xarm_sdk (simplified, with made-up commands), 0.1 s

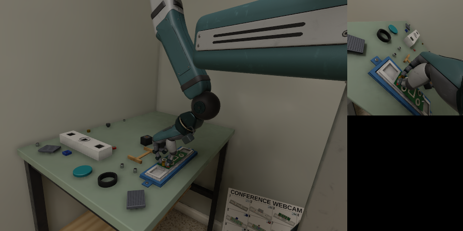R 324 113 838, 6 -8 -99, 88 48 1, 3, tips 16 33 124, 16 58 125, 6 44 71. Base. Camera -108 387 1133, 79 -55 -26, -55 -83 8
arm.set_servo_cartesian([323.7, 112.7, 838.0, 179.2, 5.7, 118.6])
arm.set_gripper_position(23)
arm.move_thumb(16.5, 33.3, 124.0)
arm.move_index(16.4, 57.7, 124.6)
arm.move_middle(6.1, 44.0, 71.0)
base.move(0.0, 0.0, 0.0)

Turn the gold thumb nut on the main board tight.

arm.set_servo_cartesian([324.1, 111.7, 837.5, 179.2, -10.9, 94.6])
arm.set_gripper_position(0)
arm.move_thumb(18.8, 46.4, 120.0)
arm.move_index(17.7, 49.2, 121.6)
arm.move_middle(6.1, 43.9, 68.7)
